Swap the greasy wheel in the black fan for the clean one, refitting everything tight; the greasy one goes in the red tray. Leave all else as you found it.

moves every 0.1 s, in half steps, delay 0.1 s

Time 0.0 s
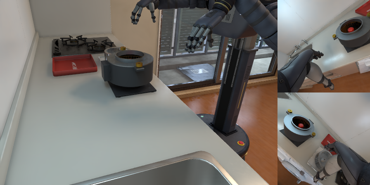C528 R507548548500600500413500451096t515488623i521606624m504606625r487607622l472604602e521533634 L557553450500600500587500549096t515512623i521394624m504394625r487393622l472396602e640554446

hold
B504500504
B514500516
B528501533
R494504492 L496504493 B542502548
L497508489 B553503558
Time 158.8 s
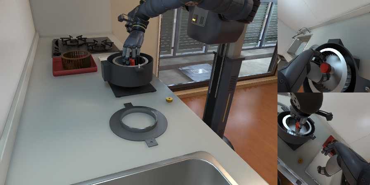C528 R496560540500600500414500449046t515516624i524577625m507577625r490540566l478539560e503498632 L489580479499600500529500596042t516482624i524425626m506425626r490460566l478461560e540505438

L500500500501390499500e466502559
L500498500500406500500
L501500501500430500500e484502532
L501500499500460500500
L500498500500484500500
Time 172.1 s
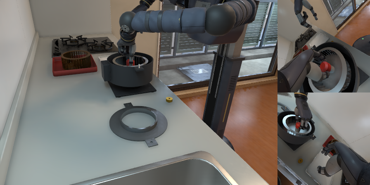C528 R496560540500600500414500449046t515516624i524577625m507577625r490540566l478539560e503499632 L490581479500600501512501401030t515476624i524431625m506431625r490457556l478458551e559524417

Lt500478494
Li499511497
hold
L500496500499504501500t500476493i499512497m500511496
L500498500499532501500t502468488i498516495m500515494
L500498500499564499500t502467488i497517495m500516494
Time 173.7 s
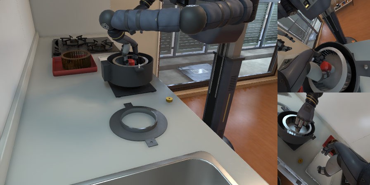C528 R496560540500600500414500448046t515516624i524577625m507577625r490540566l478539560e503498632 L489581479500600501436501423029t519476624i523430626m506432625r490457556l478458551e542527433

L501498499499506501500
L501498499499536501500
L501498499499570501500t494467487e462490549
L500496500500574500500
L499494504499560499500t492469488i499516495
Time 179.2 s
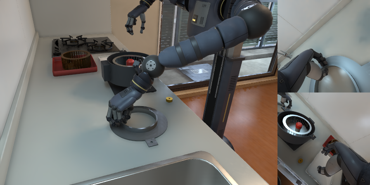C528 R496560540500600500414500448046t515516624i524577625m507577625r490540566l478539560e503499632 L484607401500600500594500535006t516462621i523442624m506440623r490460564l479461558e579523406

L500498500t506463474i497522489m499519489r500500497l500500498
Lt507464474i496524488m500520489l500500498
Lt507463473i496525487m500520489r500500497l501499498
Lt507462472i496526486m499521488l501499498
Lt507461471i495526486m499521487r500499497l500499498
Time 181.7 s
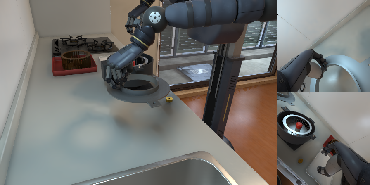C528 R496560540500600500414500448046t515516624i524577625m507577625r490540566l478539560e503499632 L484569401500600500594500534000t517456620i523445624m506446623r490457556l478458551e587511405

L491442565501502499500
L487472590e479476511
L487496601499502499500e472480512
L486504602500504500500e466480515
L487508601
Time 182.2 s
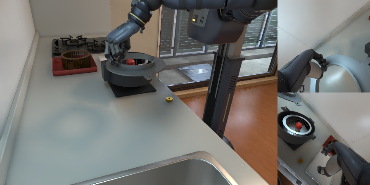C528 R496560540500600500414500448046t515516624i524577625m507577625r490540566l478539560e503498632 L481559422500600500595500532000t517456620i523445624m506446623r490457556l478458551e583505407

L487506601501502499500
L489508602
L487508604501502499500e447484527
L487508604e444482533
L487506601501502499500t506461471i495527484e443484537
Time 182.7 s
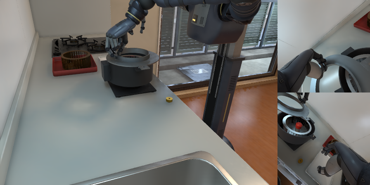C528 R496560540500600500414500449046t515516624i524577625m507577625r490540566l478539560e503498632 L478562449501600501595499530000t517456620i523445624m506446623r490457556l478458551e571502413

L487506595e445488538
L490506587501502499500e447490538
L492506570
L494502553
L498500528
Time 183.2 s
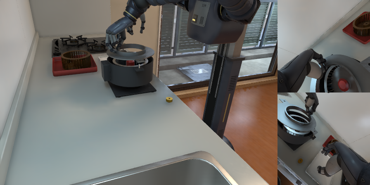C528 R496560540500600500414500449046t515516624i524577625m507577625r490540566l478539560e503498632 L475564472501600501596499529000t517457620i523445624m506446623r490457556l478458551e556499424

hold
hold
hold
L500502500
L499504499
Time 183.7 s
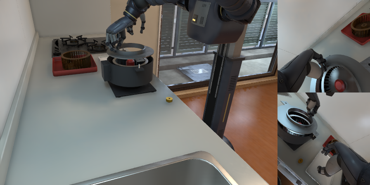C528 R496560540500600500414500448046t515516624i524577625m507577625r490540566l478539560e503498632 L475564474501600501596499529000t517457620i523445624m506446623r490457556l478458551e555499424

L499506499
L500506497500502500500
L501508499
L503508500
L501508501
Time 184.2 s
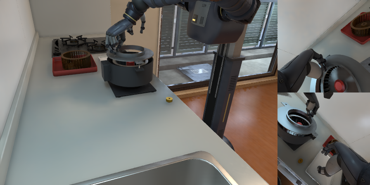C528 R496560540500600500414500448046t515516624i524577625m507577625r490540566l478539560e503498632 L475566473501600501596499528000t517457620i523446624m506446623r490457556l478458551e555500424

L500508500
L500508500
L500508500
hold
L501500501
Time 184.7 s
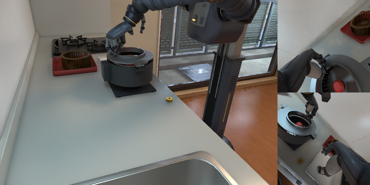C528 R496560540500600500414500448046t515516624i524577625m507577625r490540566l478539560e503498632 L475569473501600501596499528000t517457620i523446624m506446623r490457556l478458551e555501424

hold
hold
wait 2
L500502500
L500506500
L501508501
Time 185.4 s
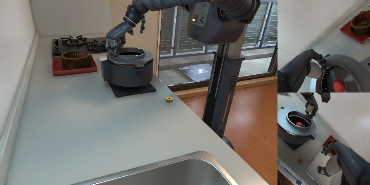C528 R496560540500600500414500448046t515516624i524577625m507577625r490540566l478539560e503498632 L475570473501600501596499528000t517457620i523446624m506446623r490457556l478458551e554502424

L501508501
L503508500t506461472i495528483
L501506499
L500504500
hold
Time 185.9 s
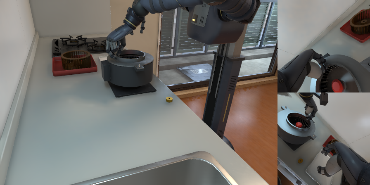C528 R496560540500600500414500448046t515516624i524577625m507577625r490540566l478539560e503498632 L475572473501600501596499528000t517457620i523446624m506446623r490457556l478458551e554503424

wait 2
Rt500502500i500499500m500499500 Lt502478489i497515493m499511494
Rt501510499i500495499m500496499r500500499l500500498 L501498501500502500500t501500500i500501500m500501500
Rt500503500i500498500m500499500r500500501l501500500 L503486500t500501500i501499500m500499500e504486501
Rt501511498i500494499m500495499r500500499l501500499 L504470498t500502500i501498500m500497500
Rt500497501i500500501m500500501r500500501l500500501 L510454495t500502499i500497499m500496499
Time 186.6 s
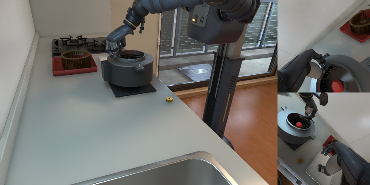C528 R496560540500600500414500448037t515522624i524574625m506575624r490540565l479539559e503498632 L475571473501600501596499527000t517459621i523444625m506445623r490457556l478458551e554502424

Rm500500501 L522450488500498500500t499509501i500491500m500491501r500501502l500501501
L553464470500492500500t499518503i501484501m500484502r500504503l501502505
R501502499 L584486455500488500500t499517503m500486502r500501505l500501503
R505512491 L600500446499488499500t499512502i500492501r500501503l501502503e585498451
R509524484 L602504445499488499500r500500502l501502503e591504453
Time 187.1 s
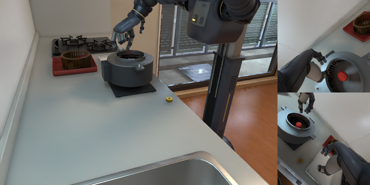C528 R496560540500600500414500449040t515519625i524574626m507574625r490540566l478539560e502499631 L488562466500600501594500533033t515477624i524428625m506428625r490459560l478460555e570498415

R512540478500502500500 L599504448500488500500i500498500m500499500r500499504e596514456
R511550474500504500500 L599504448500488500500t500501500m500499500r500499504l500500502e602524459
R513554471 L600504446499488499500t500501500l500500502e608530464
R515556470500502500500 L597508446500488497500
R515560473500504500500 L586520444500486497500r500501501l500500501
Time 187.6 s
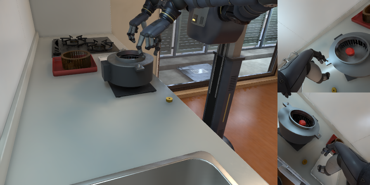C528 R499571534500600500413500450040t515519625i524574626m507574625r490540566l478539560e496502622 L512563453499600500591500542039t515480624i523426625m506426625r490459564l479461558e592503406

R512560476 L568536443499486499500
R508564483500502500500 L543568455499486499500r500501501
R505564489500504500500 L519594474499486499500
R501564496 L511608494500486500500
R500560500 L513610507500488500500e470534497
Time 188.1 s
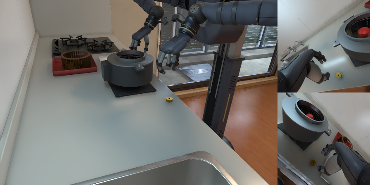C528 R502587528500600500412500453040t515519625i524574626m507574625r490540566l478539560e490512610 L527576441500600500585500553040t515481624i524426625m506426625r490460566l478461559e610516403

R500550500500502500500 L519598512500490500500e469536498
R501538499 L520578511500490500500e474532498
R500522500 L513544507e484518499
hold
hold
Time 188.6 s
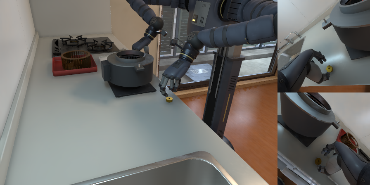C528 R501599528500600500411500454040t515519625i524574626m507574625r490540566l478539560e489521607 L531599443500600500580500561040t515481624i524426625m506426625r490460566l478461559e604523402

R501500501 L501498501
hold
hold
R501518501 L500520500
R501536501 L500538500
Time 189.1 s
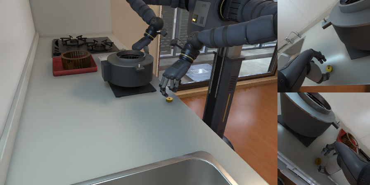C528 R502600528500600500411500454040t515519625i524574626m507574625r490540566l478539560e489522606 L531600443500600500580500561040t515481624i524426625m506426625r490460566l478461559e603524402

R501540501 L501540501
R500530500 L500530500e497520500
R500516500 L500516500
hold
R501500501 L500500500
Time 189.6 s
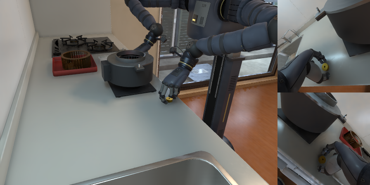C528 R502607528500600500411500454040t515519625i524574626m507574625r490540566l478539560e489526605 L531607443500600500580499560040t515481624i524426625m506426625r490460566l478461559e602527402

hold
Rt500505500i500494500m500496500 Lt500496500i500504500m500504500
Rt500506500m500495500 Lt500495500
Rt500506500i500493500m500495500 Li500504500m500504500
Rt500505500i500493500m500495500 Lt500496500i500504500m500504500
